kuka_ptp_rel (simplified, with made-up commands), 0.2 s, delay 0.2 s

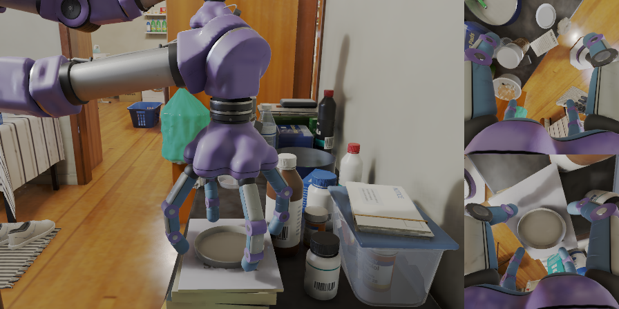R joints 42 30 55 66 -126 108, 657 -575 99, 0 0 -100, 16 -99 0, 129, tips 0 -74 179, 79 0 179, 0 74 179, -74 0 179. L joints 71 -23 39 50 -145 141, 737 -11 300, 0 0 -100, -43 -90 0, 195, tips 0 110 179, 110 0 179, 0 -110 179, -110 0 179. Camera 543 -1074 389, 22 93 -30, 97 -22 1

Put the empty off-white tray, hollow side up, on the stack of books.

R: PTP_REL {A1 0.60, A2 1.02, A3 3.60, A4 6.16, A5 -7.45, A6 6.09}
R: GRIP(130.1)
